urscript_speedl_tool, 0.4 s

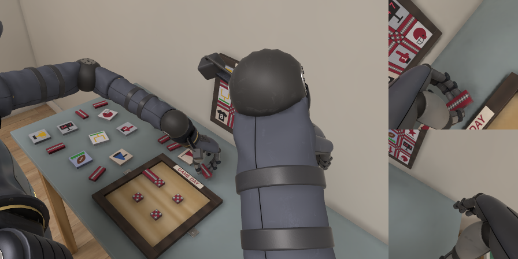R 153 343 335, 0 100 0, 78 0 62, 96, tips 15 -12 123, 21 106 124, 4 106 125, -13 107 122, -28 104 102. L 81 681 666, -1 100 1, -89 0 -45, 20, tips 15 -28 124, 24 -64 125, 6 -62 126, -10 -40 62, -21 -39 57. Camera 721, 4 62 78, 100 -7 0

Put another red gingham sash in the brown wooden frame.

speedl(in_tool([0.000, 0.000, 0.000, 0.00, 0.00, 0.00]), a=5) # right
rq_move(0) # right
set_thumb([0.000, 0.000, 0.000]) # right
set_index([0.000, 0.000, 0.000]) # right
set_middle([0.000, 0.000, 0.000]) # right
set_ring([0.000, 0.000, 0.000]) # right
set_little([0.000, 0.000, 0.000]) # right
speedl(in_tool([0.157, 0.183, -0.021, -0.05, -0.21, -0.50]), a=5) # left
rq_move(240) # left
set_thumb([0.000, 0.000, 0.000]) # left
set_index([0.000, 0.000, 0.000]) # left
set_middle([0.000, 0.000, 0.000]) # left
set_ring([0.000, -0.002, -0.003]) # left
set_little([0.000, -0.003, -0.004]) # left
